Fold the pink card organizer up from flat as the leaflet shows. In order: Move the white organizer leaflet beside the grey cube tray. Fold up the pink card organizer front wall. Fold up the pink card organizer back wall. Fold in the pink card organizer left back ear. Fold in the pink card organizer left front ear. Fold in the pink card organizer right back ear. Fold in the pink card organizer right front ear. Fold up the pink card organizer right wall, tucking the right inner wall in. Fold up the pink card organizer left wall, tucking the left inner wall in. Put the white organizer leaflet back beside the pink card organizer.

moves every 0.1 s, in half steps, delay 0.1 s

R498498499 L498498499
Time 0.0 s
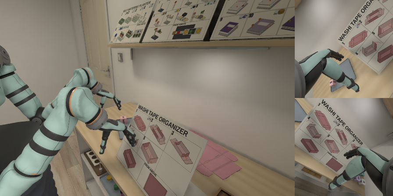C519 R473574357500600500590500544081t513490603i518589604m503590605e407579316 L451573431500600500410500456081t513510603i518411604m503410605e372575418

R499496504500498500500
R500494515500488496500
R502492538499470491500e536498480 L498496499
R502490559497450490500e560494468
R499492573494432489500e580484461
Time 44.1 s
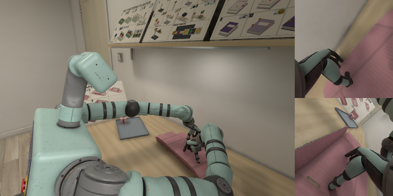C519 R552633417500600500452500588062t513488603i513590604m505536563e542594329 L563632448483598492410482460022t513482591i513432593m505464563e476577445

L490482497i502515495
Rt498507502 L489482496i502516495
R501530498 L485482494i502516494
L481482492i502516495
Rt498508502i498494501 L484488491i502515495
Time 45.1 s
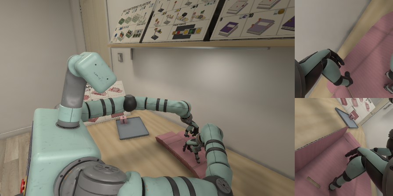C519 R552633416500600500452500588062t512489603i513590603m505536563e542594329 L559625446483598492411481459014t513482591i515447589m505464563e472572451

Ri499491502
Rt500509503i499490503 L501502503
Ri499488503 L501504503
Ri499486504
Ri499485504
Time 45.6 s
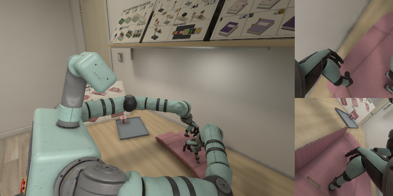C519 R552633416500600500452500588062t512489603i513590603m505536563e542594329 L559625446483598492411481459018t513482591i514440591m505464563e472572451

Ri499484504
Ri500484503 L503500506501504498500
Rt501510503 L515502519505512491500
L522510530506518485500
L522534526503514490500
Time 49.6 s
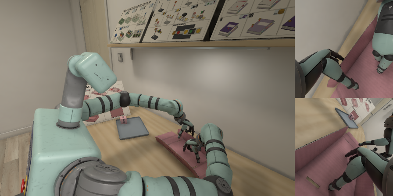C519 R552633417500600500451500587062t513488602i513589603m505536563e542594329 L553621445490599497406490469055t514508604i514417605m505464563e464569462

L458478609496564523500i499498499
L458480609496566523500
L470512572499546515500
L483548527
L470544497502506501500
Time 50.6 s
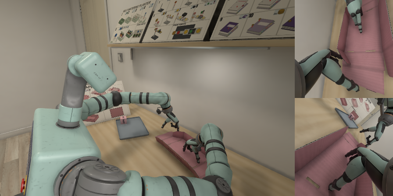C519 R552633417500600500451500587062t512488602i513589603m505536563e542594329 L532622462478597507406477524061t513510603i512411603m505464563e448573475

L556506448495514493500
L576502469497514496500
L557502483500508500500
hold
L478500506500496500500
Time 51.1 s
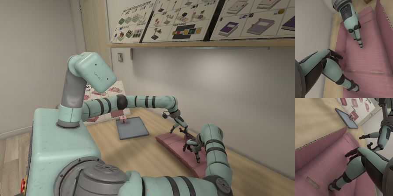C519 R552633417500600500451500587062t513488602i513589603m505536563e542594330 L543623450484598506408483535060t513510603i513412604m505464563e459577467

L442500514498492499500
L439498524499490502500
L456492531502492505500
L474472527502494505500
Ri500485503 L481450519502496505500
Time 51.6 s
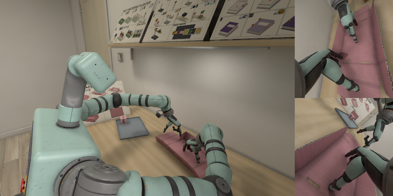C519 R552633417500600500451500587062t512488602i513589603m505536563e542594329 L533622454483598506406481530060t513510603i513411604m505464563e449575475

L457458504501508507500
L423482487501522507500
L406496480502528505500e435486531
L402500479501530507500e435484526
L405500478502532508500
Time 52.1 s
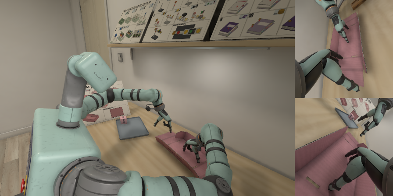C519 R552633417500600500452500587062t513488602i513589603m505536563e542594329 L517614454480597511411477540061t513510603i513411604m505464563e436569481

L410502478502530508500
L439526487501520507500
L483554502497510505500
L526546523498508504500
Rt501506501 L556520540499512502500
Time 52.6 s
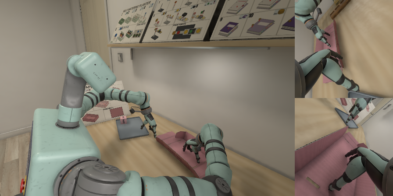C519 R552633417500600500452500588062t512488602i513589603m505536563e542594329 L499619450479596517422473557061t513510603i513411604m505464563e424569485

L573506529496520498500
L581504506495526493500
Rt501507502 L574504477492530489500
L558506452490532490500
L529504434492534493500
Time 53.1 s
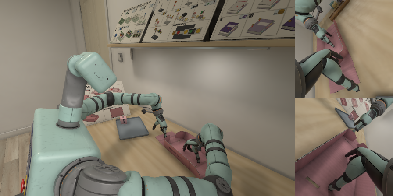C519 R552633417500600500452500587063t513488602i513589603m505536563e542594329 L515623455484597516433477570060t513510603i513412604m505464563e439576480

L504502427497534496500
Rt500507501 L494500449501524498500i500499499
L498500483500508500500
L508500523499490502500i500499499
L514500553500478500500i500499500
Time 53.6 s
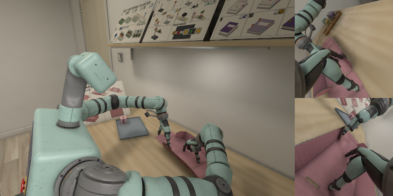C519 R552633417500600500452500587062t513488602i513589603m505536563e542594330 L520623440492598516453483586060t513510603i513412603m505464563e446579476

Rt501507502 L507498558502474501500i500500501
L494492549503476504500
L490472535504484505500
L494450524504488502500
L523456508495482493500
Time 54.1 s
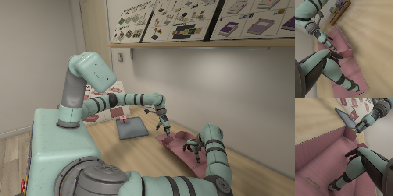C519 R552633417500600500452500587063t513487602i513589603m505536563e542594329 L519620452487598515437480575061t513510603i513411604m505464563e442576479

Rt500507501 L557480492485472482500
L575492484480468478500
L579496481479466475500
L579498477482462474500
L578502474487458474500
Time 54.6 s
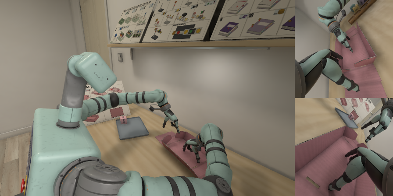C519 R552633417500600500452500587062t513488602i513590603m505536563e542594329 L534613450500600501419499558061t513510603i513411604m505464563e445577477

L579502472489454474500
L578504470491452475500
L561520476495444472500
L541542484497436469500
L518556492497438476500
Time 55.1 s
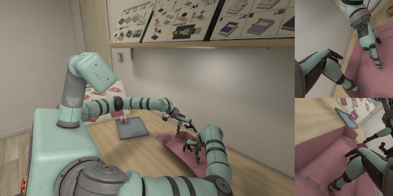C519 R552633417500600500452500587062t513488602i513590603m505536563e542594330 L554615443523597497404523516061t513510603i513411604m505464563e452581472

L501560503500448488500
L489548503501464494500
L483526498502480496500
L487514495502492496500
L492510498501498494500
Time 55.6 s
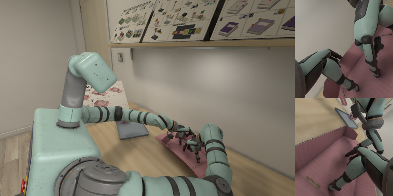C519 R552633417500600500452500587062t513488602i513590603m505536563e542594329 L554627442534594508409535477061t513510603i513411604m505464563e452596468

L496514500502500492500
L497520501504500493500
L499524502502500496500
Ri500484504
Rt502506502 Lt500504499i500502501
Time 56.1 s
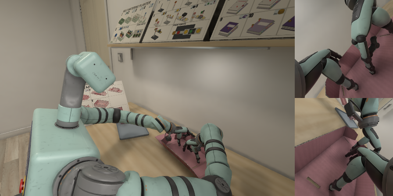C519 R552633416500600500452500588062t512488602i512590603m505536563e542594330 L552627442539592510411540477058t512508604i513410604m505464563e449598468

hold
Lt500505498
Rt502506501i501484504 Lt501506498
hold
Rt503505501 Lt503505498
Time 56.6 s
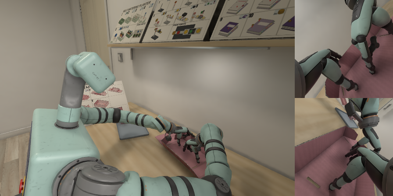C519 R552633416500600500452500588062t512489602i512590603m505536563e542594330 L552627442538592510411539477058t512508603i513410604m505464563e450598468

Lt503503499i501503501
Rt503505501
Lt503501500
Lt502500500i500502501
Lt502499501
Ri501485503 Lt502498501
hold
Lt503497501
Lt502498500i499504501
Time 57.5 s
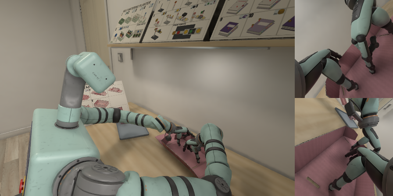C519 R552633417500600500452500588062t512488602i513589603m505536563e542594330 L552627442538592509411539477058t513507603i513410604m505464563e450598468

hold
hold
Rt503506501
L507522504t503499501
hold
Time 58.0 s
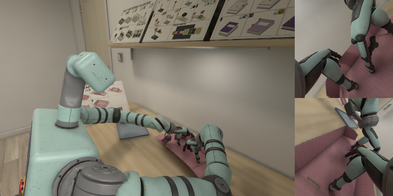C519 R552633417500600500452500588062t512488602i513590603m505536563e542594330 L552627442538592509411539477057t513507603i513412604m505464563e450598468

Rt504505501 Li500502501
hold
Ri501484504
Lt503498500
hold
Lt503499500
Lt503499500i501503501
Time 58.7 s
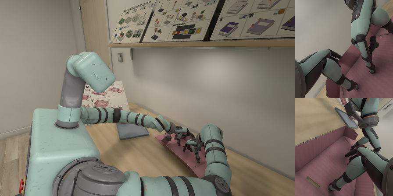C519 R552633417500600500452500588062t513488602i513590603m505536563e542594330 L552627442538592510411539477058t513507603i513411604m505464563e450598468

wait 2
Li500502500
hold
R503510499 Li500502500
R504474502 Li500502500
R510434494495502497500 Li500503501
R519404481493506496500t498499501i500502500 Li500504501
R539418462489524499500t497498501i499512498 Li500505502
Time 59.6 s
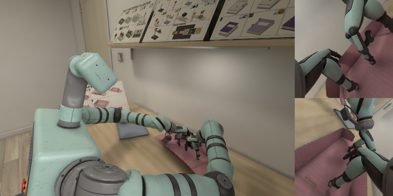C519 R553626416501600498452502588050t516493603i514575607m505536563e544590330 L552627442537593509410538477057t514509602i513414604m505464563e450598468

R565460444484550500500t497497500i499512497 Li500506502
R583490436480566498500 Li500506502
R587498436478572499500i500504499 Li500506501
R587498441479572500500 Lt502498500
R587496445480572498500
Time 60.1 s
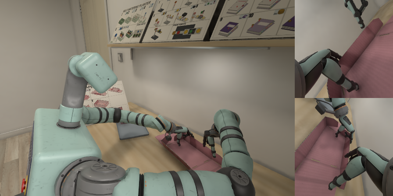C519 R570614401498598483497517598060t513490603i513587604m505536563e547577320 L552627442537592509410538477054t514508602i513420606m505464563e449598468

R567514457483556498500i500501500 Li500501500
R529548477491526500500 Lt503498500
R490554481
R458528468498496499500e500506450
R438508471503492499500 Lt504498501
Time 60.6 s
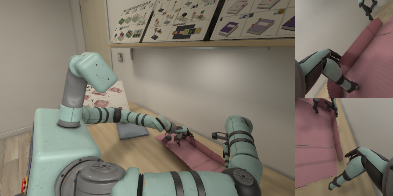C519 R582621391489596475535528590060t513489603i513588604m505536563e548576315 L552628442537592509410538477053t514508602i513421606m505464563e449598468

R430504491508490498500
R436506522511488497500 Li500496500
R450508550513486498500 Lt503498501i499492499
R476506569510484499500i500502499 Li500492498
R506504581504484500500 Lt504499500i500494498
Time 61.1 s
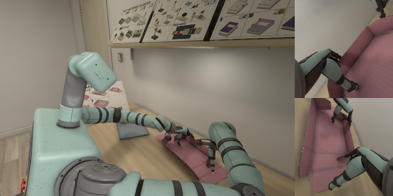C519 R567622390495598480528521594060t513489603i513588604m505536563e547577307 L552627442537592509410538477054t514508602i513418606m505464563e449598468

R518502567502490501500i500503499
R511500534i500505498 Li500496499
R497500489
R481500451500506500500i500504498 Lt503498500
R482498438499510502500i500502499
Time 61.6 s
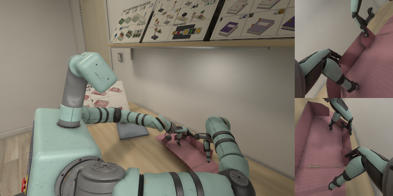C519 R567623405496598483519518596060t513489603i513588604m505536563e547579318 L552627442537593509410538477058t514508602i513411604m505464563e450597468

R497494443496510503500i500501500 Li500501500
R505478457495508502500
R505456471495506502500 Lt503498501
R481454460494494503500
R439474428492472502500
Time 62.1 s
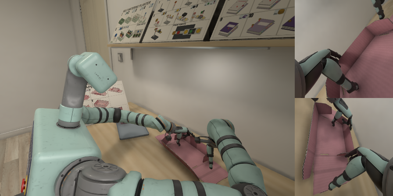C519 R565619391495598481527520594060t513489603i513588604m505536563e547574305 L552628442537593509410538477058t514508601i513411604m505464563e449598468

R409492405490458501500
R400496400489454503500
R425516425491464504500
R469546465495482504500
R516552500498490504500
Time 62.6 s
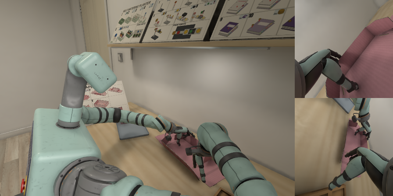C519 R545615368502596474496526596061t513489603i513589604m505536563e543569285 L552627442537592509410538477058t514508602i513411603m505464563e449598468

R555528521498490504500
R567508539502484501500
R554504559507476499500
R527504572511470501500
R500504575514466503500i500501500 Lt503499500
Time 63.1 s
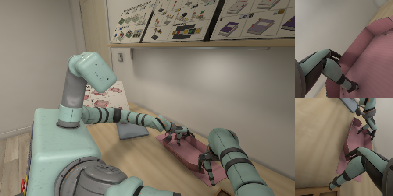C519 R556622375504597476482525595060t513489603i513588604m505536563e545576293 L552628442537593509410538477058t514508602i513411603m505464563e450598468

R471504566512466502500
R444502549506466501500
R445500529501474498500
R473498512500488500500i500502499 Lt503498501
R511498497502504501500i500503499
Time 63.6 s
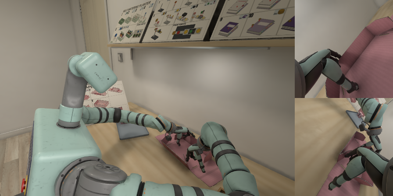C519 R547623390508598484454518587060t513489603i513588604m505536563e547582307 L552628442537593509410538477058t514508601i513411603m505464563e450598468

R547500485500518500500 Lt503498501
R555498475498524499500i500502499
R542494468496524498500
R526478469494520499500
R517454477496514500500
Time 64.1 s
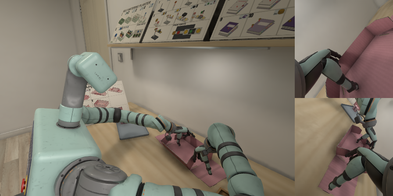C519 R556622385506598482467519592061t513489603i513589604m505536563e547580302 L552627442537593509410538477058t514508602i513411603m505464563e450598468

R511452488498508499500
hold
R503494499
R502500501
hold
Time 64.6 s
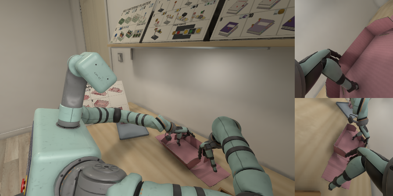C519 R558614382506598480473521594061t513489603i513589603m505536563e547575300 L552627442537593509410538477058t514508602i513411603m505464563e450598468

hold
hold
R504502502
hold
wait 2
R508504498504496502500t500501500i500498501
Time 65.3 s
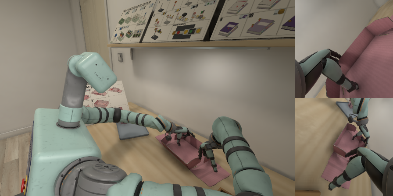C519 R559615382506598480473521594061t513489603i513589603m505536563e547575300 L552627442537593509410538477058t514508602i513411603m505464563e450597468

R552524476531478515500t500506501i500489498
R594542458557464524500t500509499i500482490
R576544469549472518500t500512495i500485487
R531534497527488508500t500513488i500497494
R508528514515496506500t500510491i500501500
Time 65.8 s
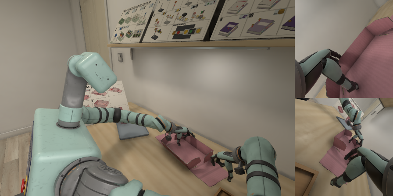C519 R571621377495600507457492590045t513497604i513573598m505536563e544586296 L552627442537593509410538477058t514508602i513411603m505464563e449598468

R503526515511496506500t500507500i501492497m500500498
R500526512t500497501i500498497m500500499
R500524509t500503498i500498500
R498522508t500500495i500503500m500500501
R497520505t500501495i500501499
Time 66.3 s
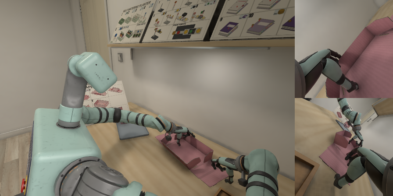C519 R572629380490598518453479586032t513508596i513568593m505536562e543593299 L552627442537593509410538477058t514508602i513411603m505464563e450597468

R498514504
hold
hold
hold
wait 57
R497510510502500501500
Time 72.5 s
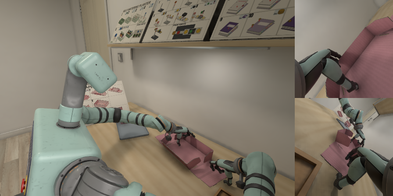C519 R572632381490598518453480586031t513509591i513569592m505536562e543594300 L552627442537593509410538477058t514508602i513411603m505464563e450598468

R492518519
R492512519
R494504515
R492504514
R493502512
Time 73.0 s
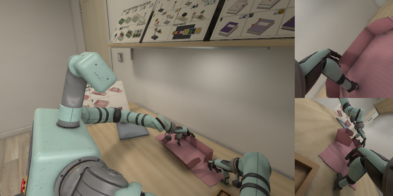C519 R570634384490598518453479586031t513509591i513569592m505536562e543596302 L552627442537593509410538477058t514508602i513411603m505464563e450598468

R494500511t500501500
R495498509
R495496509t500503500
R495492509
R495486509t500505499
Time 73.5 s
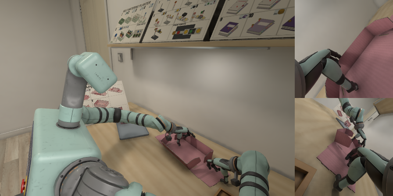C519 R570633385490598518453479586035t513506592i513569592m505536562e543596302 L552627442536593509410538477058t513508602i513411603m505464563e450597468

R495484509500500500500t499506498
R493482512
R492480514t499507497
R490478518
R489478521t499508497e506486510
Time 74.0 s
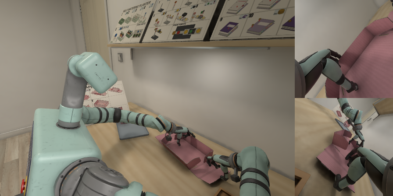C519 R570629386491598518453480586034t513506592i513569592m505536562e544594302 L552627442537593509410538477058t512508602i513411603m505464563e450597468

R486482526
R486484529
R485490531
R487492527t499501499
R503484495498500499500t499499500 Lt504499500
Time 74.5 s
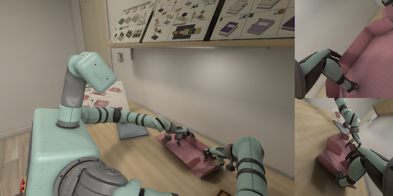C519 R567623390491598518453480586027t513513590i513569592m505536562e545590305 L552627442537592509410538477058t513507602i513411603m505464563e449598468

R522474460493500496500t500498500
R539484428486500492500t500497501
R549502411480500491500t501496501
R550526409478500490500
R544538419482500490500
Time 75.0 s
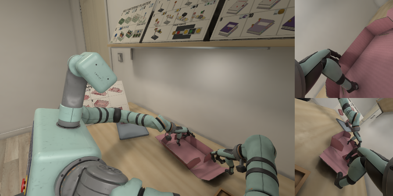C519 R572620381495599511453488587029t512512590i513569592m505536562e545585299 L552628442537593509410538477058t514508602i513411603m505464563e449598468

R527528451489498494500
Li500501500
hold
Li500501500
R502500501 Li500501501
